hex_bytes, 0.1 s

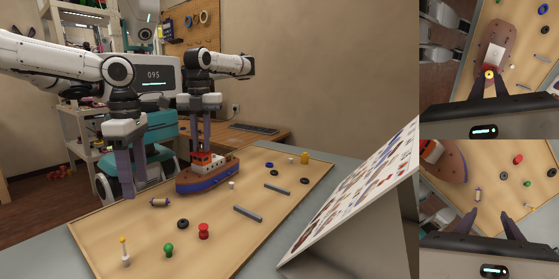R -185 242 446, 0 100 0, -5 0 -100, 70. L -32 209 612, 0 100 0, 97 0 -23, 23. Base. Camera 1161, -1 29 96, 100 3 0

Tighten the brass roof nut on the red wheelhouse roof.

80080080080080080073B80080080080080080FFF7800800800
